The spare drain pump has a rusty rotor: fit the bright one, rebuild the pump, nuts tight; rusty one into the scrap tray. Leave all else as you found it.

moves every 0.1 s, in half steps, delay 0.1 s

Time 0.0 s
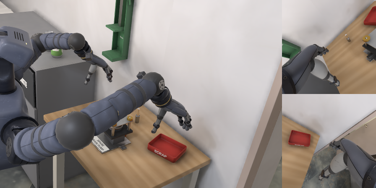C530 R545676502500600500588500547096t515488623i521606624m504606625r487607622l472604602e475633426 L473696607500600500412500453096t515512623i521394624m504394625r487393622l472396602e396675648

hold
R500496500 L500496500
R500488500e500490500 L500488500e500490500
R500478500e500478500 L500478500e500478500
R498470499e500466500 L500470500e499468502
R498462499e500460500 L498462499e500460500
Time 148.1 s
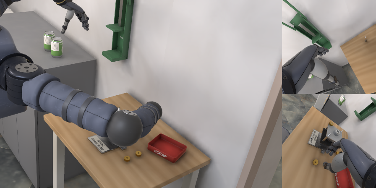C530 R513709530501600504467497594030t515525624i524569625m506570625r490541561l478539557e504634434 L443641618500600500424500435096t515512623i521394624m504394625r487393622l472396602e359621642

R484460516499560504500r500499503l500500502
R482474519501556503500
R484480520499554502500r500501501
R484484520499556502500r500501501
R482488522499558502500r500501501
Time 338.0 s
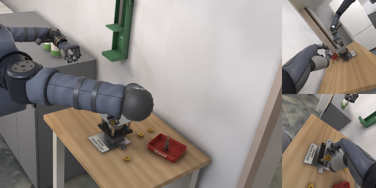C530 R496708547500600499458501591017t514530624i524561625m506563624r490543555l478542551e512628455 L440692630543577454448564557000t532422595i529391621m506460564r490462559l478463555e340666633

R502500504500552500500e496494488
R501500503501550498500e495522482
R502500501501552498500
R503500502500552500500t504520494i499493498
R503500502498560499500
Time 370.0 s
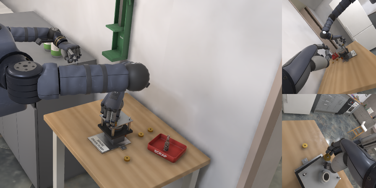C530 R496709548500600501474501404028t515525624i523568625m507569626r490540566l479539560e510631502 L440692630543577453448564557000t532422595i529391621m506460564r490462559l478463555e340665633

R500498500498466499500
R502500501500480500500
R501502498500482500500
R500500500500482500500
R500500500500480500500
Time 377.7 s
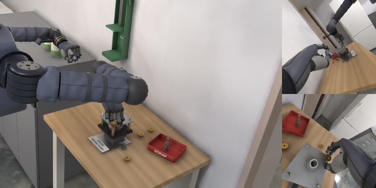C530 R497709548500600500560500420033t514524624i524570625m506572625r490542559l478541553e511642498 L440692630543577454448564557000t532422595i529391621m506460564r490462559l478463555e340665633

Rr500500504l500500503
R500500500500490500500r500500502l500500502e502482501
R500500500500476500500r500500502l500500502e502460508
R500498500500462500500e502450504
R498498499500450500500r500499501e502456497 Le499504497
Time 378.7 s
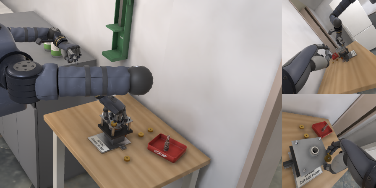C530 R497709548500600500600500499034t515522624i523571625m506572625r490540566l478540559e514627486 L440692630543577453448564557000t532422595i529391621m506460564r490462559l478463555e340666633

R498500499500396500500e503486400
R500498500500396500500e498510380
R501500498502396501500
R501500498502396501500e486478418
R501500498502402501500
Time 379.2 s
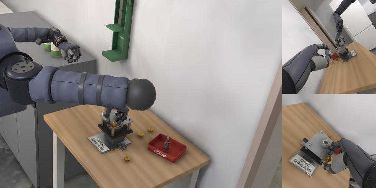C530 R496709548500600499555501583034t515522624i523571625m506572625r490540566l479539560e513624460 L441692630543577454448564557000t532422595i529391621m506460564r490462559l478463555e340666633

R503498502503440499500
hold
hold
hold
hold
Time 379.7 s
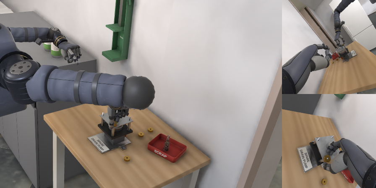C530 R496709548501600500522500598034t515522624i523571625m506571625r490540566l479539560e512620457 L440692630543577453448564557000t532422595i529391621m506460564r490462559l478463555e340666633

hold
Rt500507500i500492500m500492500
R500502500500504500500t501502500i500499500m500499500
R498502499500510500500t501511498i500495499m500495499r500500498l500501498e501516491
R498500499500520500500t502520495i499492498m500492497r500500497l500500497e501534488
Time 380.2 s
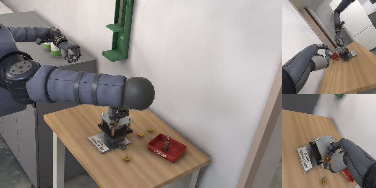C530 R497709548501600500524500597027t515526624i523568625m506567625r490540566l479539560e512621457 L440692630543577454448564557000t532422595i529391621m506460564r490462559l478463555e340666633

R500500500499552502500t503526491i499487496m500488495r500500497l501500497
R502498501500584500500m500491496r500500497l501500497
R501498506500600500500t505524491i498489496m499490496r500500497
R501498506501596498500t507523492i498490497m499488496r500500497l500500498
R503498502501560498500t509524492r500500497l500500498
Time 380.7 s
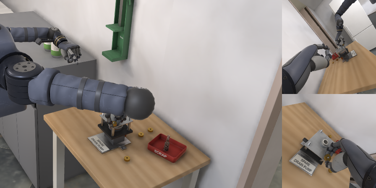C530 R496709548499600500582500557016t510532623i524561623m506564624r490540561l479539555e514633467 L440692630543577454448564557000t532422595i529391621m506460564r490462559l478463555e340666633

R504498501499522497500l500500498
Rt510524491i498494498r500501497l500501498
R506498499500502500500
hold
Rt510523491i498492497r499501498l500501499
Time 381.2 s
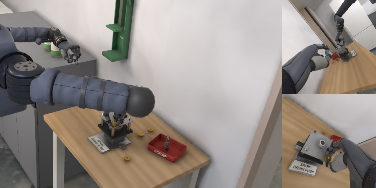C530 R496709548500600500587500549016t511532623i524561624m506564624r490541558l479540553e514634470 L440692630543577454448564557000t532422595i529391621m506460564r490462559l478463555e340666633

R504498501500506500500
R504498501500532500500
R504500501498556499500t511524491r500502499l500501499e502510557
R504500501498542499500
hold
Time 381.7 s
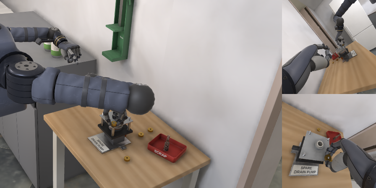C530 R496709548500600500597500524016t511532623i524560624m506565625r490543556l478542551e514636478 L440692630543577454448564557000t532422595i529391621m506460564r490462559l478463555e340666633

R505498496501506498500t512524491m500487494
hold
hold
R506500499500532500500
R506500499500558500500
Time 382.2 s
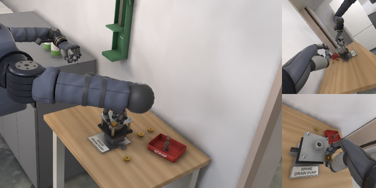C530 R496709548500600501599500514016t511532623i524560624m507564624r490543556l478542551e514637480 L440692630543577454448564557000t532422595i529391621m506460564r490462559l478463555e340666633

R504500498498544499500t513524490m499486494
R504500498498518499500
hold
Rt503522492i498493498m499483493
R498498492499502502500t493514495m499488496
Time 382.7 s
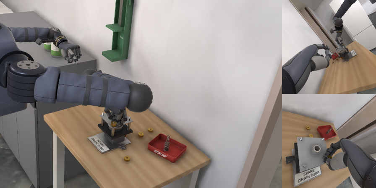C530 R497709549501600501600499495000t527544619i523557622m506563624r490543556l478542551e514640485 L441692630543577453447564557000t532422595i529391621m506460564r490462559l478463555e340666633

R496500492t491501501i500498500m500494498r500499502l500499501
R493502493t491486505i501506501m500503500r500499503l501499503
Rt489477506i501512502m501509501r500498508l501497506
R494498491t488473507m500509502r500499505l501498507
R497476493497498501500t486470506m500507501e503478499
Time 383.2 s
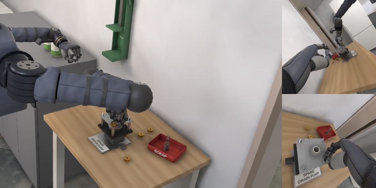C530 R497708549501600501600500494012t526540620i524567625m506568625r490541562l479539557e514639484 L441692630543577453448564557000t532422595i529391621m506460564r490462559l478463555e340666633

R502456497497492501500t484472504m500502500r500500502
R523450516500476500500t492490500r500500502l500500501
R539462532500458500500t500503500r500500502
R548478536500434500500t504508500r500500502
R550492537500414500500e500474430
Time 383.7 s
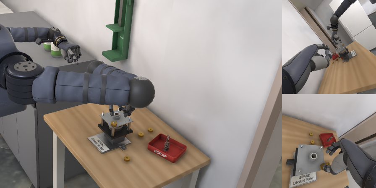C530 R503699553500600500598500518036t512519624i524569625m506570625r490541565l478539559e514632480 L440692630543577454448564557000t532422595i529391621m506460564r490462559l478463555e340666633

R555498540500404500500r500499501
R560500544502406501500
R552506538502416501500t500501500e497482473
R542510531503426499500e498480496
R536512529503434499500
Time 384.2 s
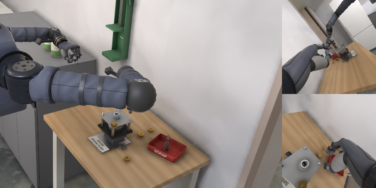C530 R518700564500600499547501588031t515523625i524569625m506570625r490540566l478539559e514626467 L441692630543577454448564557000t532422595i529391621m506460564r490462559l478463555e340666633

R530516523503442499500
R528520519503448499500
R526524518501450498500
R526538518501448498500e502564526
R524560519500444500500e497600529
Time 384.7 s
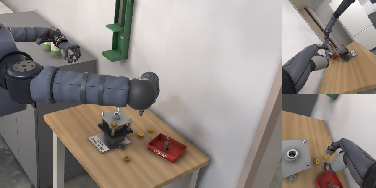C530 R525704570500600500504500600031t515524625i524569625m506570625r490540566l478539559e514628471 L440692630543577454448564557000t532422595i529391621m506460564r490462559l478463555e340666633

R518578512500442500500e490606539
R510588507501442498500
R502588501501444498500
R500572500501454498500
R500550500501468498500
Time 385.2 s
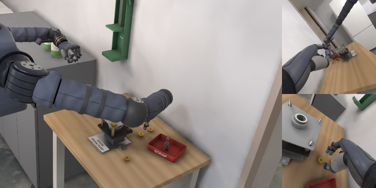C530 R528726572499600500453500588031t515524625i524569625m506570625r490540566l478539559e511653483 L441692630543577454447563557000t532422595i529391621m506460564r490462559l478463555e340666633

R500524500
hold
hold
hold
R500516500
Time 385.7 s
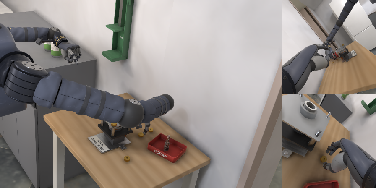C530 R528731572500600500445500583031t515524625i524569625m506570625r490540566l478539559e509658488 L440692630543577454448564557000t532422595i529391621m506460564r490462559l478463555e340666633

R500534500
R498534499500498500500
R500524500
R500512500
hold
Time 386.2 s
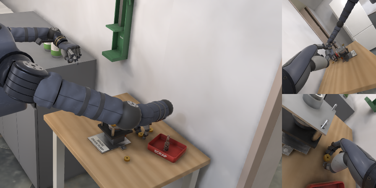C530 R528738572500600500444500583031t515524625i524569625m506570625r490540566l478539559e507662491 L441692630543577454448564557000t532422595i529391621m506460564r490462559l478463555e340666633

hold
Rt500505500i500496500m500496500
hold
Rt500505500i500495500m500496500
Rt500505500i500495500m500495500
hold
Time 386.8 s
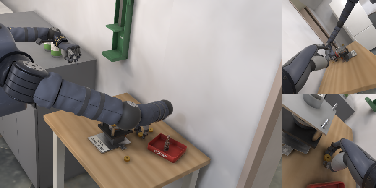C530 R528738572500600500444500583023t515528625i524565625m506566625r490540566l478539559e507661491 L440692630543577454448564557000t532422595i529391621m506460564r490462559l478463555e340666633

Rt500503499i500499500m500499500
Rt501512496i499496498m500497498r500500498l500500498
Rt502520493i499492497m500493496r500500497l501500497
R500498500t502520493i499490497m499491496r500500497
R500482500i498489497m499489496r500500497l501501497
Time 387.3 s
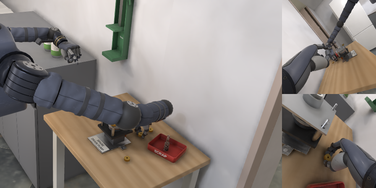C530 R528738572500600500444500583018t515532624i524564625m507565625r490540564l479539557e507661491 L441692630543577454448564557000t532422595i529391621m506460564r490462559l478463555e340666633

R500466500r500500497
R500460500i498490497m500490496r500500497l501501498e512472486
R499462497t502519494r500500497l500500498
R500476500
R500492500r500501497l500500498
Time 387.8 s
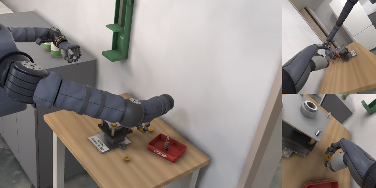C530 R528730572500600500444500583017t515532624i523563625m506564625r490540560l479540554e510657488 L440692630543577454448564557000t532422595i529391621m506460564r490462559l478463555e340666633

hold
hold
R500472500500478500500r499501499l500501499
R500440500500454500500
R499420502498440499500
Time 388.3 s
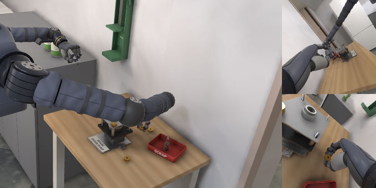C530 R528725572500600501435500576017t515531624i523563625m506564625r490541557l479541552e510654491 L441692630543577454448564557000t532422595i529391621m506460564r490462559l478463555e340666633

R496414502497432501500r500501499l500501499
R488410504497420501500
R478414504497412501500e474448594
R467430506497406501500e463456599
R458452508497400501500e454468595
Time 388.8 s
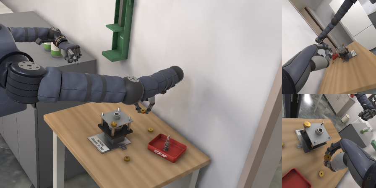C530 R525704573500600500403500523017t515531624i523563625m506564625r490542556l478542551e507644508 L441692630543577454447563557000t532422595i529391621m506460564r490462559l478463555e340666633

R450474509496398502500e453480579
R445486509496400502500e463484557 Le502500501
R444496510497400501500e473478540
R445502509499400502500e481472528
R448510505498408503500e486480520
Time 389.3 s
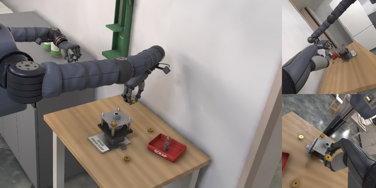C530 R511697575501600498431499427017t515531624i523563625m506564625r490542556l478542551e496636527 L441692630543577454448564557000t532422595i529391621m506460564r490462559l478463555e340666633

R454514507496422502500e487488515
R461524507499454502500
R469534506500484500500
R484524501
R496508499
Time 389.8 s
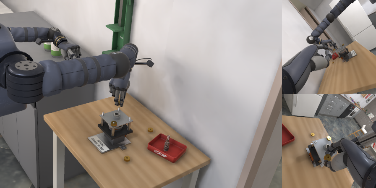C530 R501702577501600497472498404017t515531624i523563625m506564625r490542556l478542551e494636529 L440692630543577454448564557000t532422595i529391621m506460564r490462559l478463555e340666633

hold
hold
R501498498
R504500498
hold
hold
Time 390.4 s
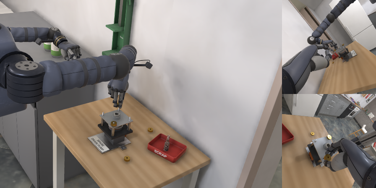C530 R500704577501600497472498404017t515531624i523563625m506564625r490542556l478542551e494637529 L440692630543577454448564557000t532422595i529391621m506460564r490462559l478463555e340666633

R498504499
R498508499
R500508500
R500506500
R500504500
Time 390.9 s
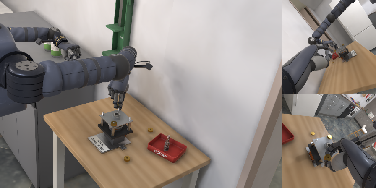C530 R500705576501600497472498404017t515531624i523563625m506564625r490542556l478542551e494638529 L440692630543577454448564557000t532422595i529391621m506460564r490462559l478463555e340666633

R500504500
hold
Rt501519494r500501500
hold
R501500498
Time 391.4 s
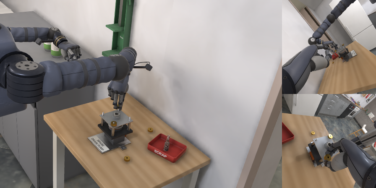C530 R500706577501600497472498404017t515531624i523563625m506564625r490543556l478542551e494638529 L440692630543577454448564557000t532422595i529391621m506460564r490462559l478463555e340666633

hold
R500504500
R498510499
R498510499
R498508499500502500500
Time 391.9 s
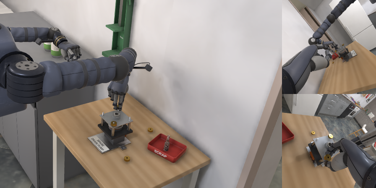C530 R500707576501600497472498404017t514531624i523562625m506564625r490543556l478542551e494639529 L440692630543577454448564557000t532422595i529391621m506460564r490462559l478463555e340666633

R498504499504510501500
R498500499506522502500
R498500499504556501500e514506483
R498502499503592499500
R498502499500606500500
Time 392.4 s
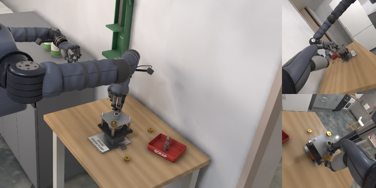C530 R500708576501600500443501418017t514531624i524562625m506564625r490543556l478542551e497641524 L441692630543577454448564557000t532422595i529391621m506460564r490462559l478463555e340666633

R500500500499608502500e540510435
R499500502502610501500
R499500502503610499500e550500403
R499500502502610501500
R501500503502610501500e535494396
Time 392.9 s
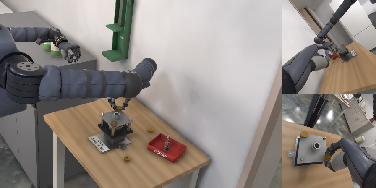C530 R500708576501600500400501507017t514531624i524562625m506564625r490543556l478542551e509642501 L441692630543577454448564557000t532422595i529391621m506460564r490462559l478463555e340666633

R501500503500608500500
R501500503500606500500e519476413
R502500504503592499500e512458440
R502500504503576499500
R502500504503568499500e503442482 Le500502500
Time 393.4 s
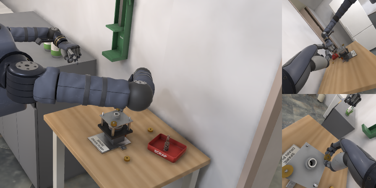C530 R500708576501600499446501584017t514531624i524562625m506564625r490543556l478542551e514634482 L440692630543577454448564557000t532422595i529391621m506460564r490462559l478463555e340666633

R502500504502560501500t503520493
R502500504502552501500
R502500504500548500500e497466508
R501500503500546500500e501502496
R501500503500550500500e504538488
